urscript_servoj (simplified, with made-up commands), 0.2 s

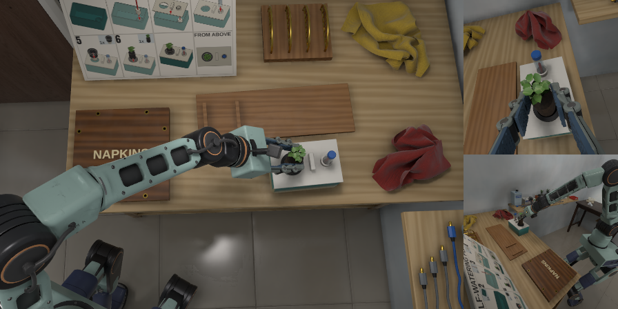R joints -8 28 -29 107 -52 20 -92, 590 -286 152, 39 -59 -70, -83 -56 0, 36. Torso joints 254. Base. Camera 318 -257 1105, 22 10 -97, 42 -91 0
servoj([-0.1435, 0.4876, -0.5069, 1.8700, -0.9062, 0.3490, -1.6117])
rq_move(189)
set_torso([0.254])
set_base([0.000, 0.000, 0.0000])

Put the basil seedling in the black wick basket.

servoj([-0.1516, 0.4985, -0.5178, 1.8744, -0.9158, 0.3368, -1.5932])
rq_move(190)
